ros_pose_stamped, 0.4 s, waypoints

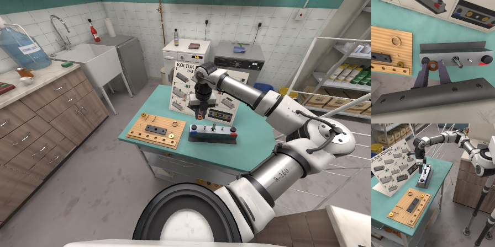R 685 -61 1016, 0 1 -100, 14 -99 -1, 24. Camera 248 2 1455, 66 1 -75, 2 -100 0
pose: {position: {x: 0.6846, y: -0.0612, z: 1.0158}, orientation: {x: -0.998, y: -0.069, z: 0.000, w: 0.003}}
gripper: {position: 0.0237}

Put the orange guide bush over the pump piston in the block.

pose: {position: {x: 0.6661, y: -0.1300, z: 1.0159}, orientation: {x: -0.998, y: -0.068, z: 0.001, w: 0.002}}
gripper: {position: 0.0001}
